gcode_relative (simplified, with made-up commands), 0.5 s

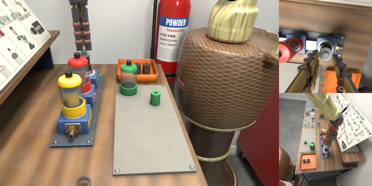R 569 1 1022, -1 1 -100, -5 -100 -1, 32. Camera 580 672 1242, -25 -81 -53, -96 27 3

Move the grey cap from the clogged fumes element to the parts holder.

G91 G1 X1.7 Y-0.5 Z-16.4 A0.2 B-0.3 C-7.8 S32.1
